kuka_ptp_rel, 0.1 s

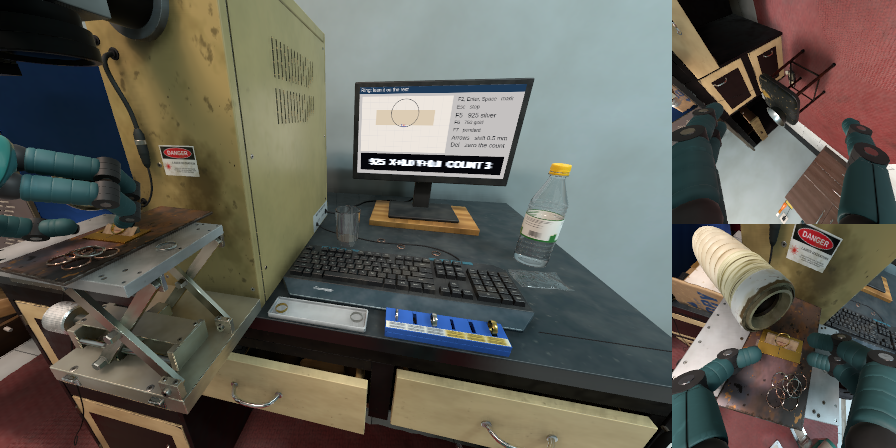R joints 119 8 -107 77 77 -95 -154, 525 9 954, 54 -56 -63, -50 -82 29, 46, tips 0 -32 132, 12 32 135, -12 32 136. L joints -48 18 -7 98 -14 19 -10, 94 322 613, 82 -8 -57, -41 61 -68, 126, tips 0 75 145, 12 -74 147, -12 -74 147. Torso joints 469. Base. Head -34 23. Camera 184 -52 1055, 76 -52 -39, -57 -82 0

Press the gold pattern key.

R: PTP_REL {A1 1.08, A2 2.98, A3 1.48, A4 7.08, A5 0.31, A6 0.42, A7 3.03}
R: GRIP(71.0)
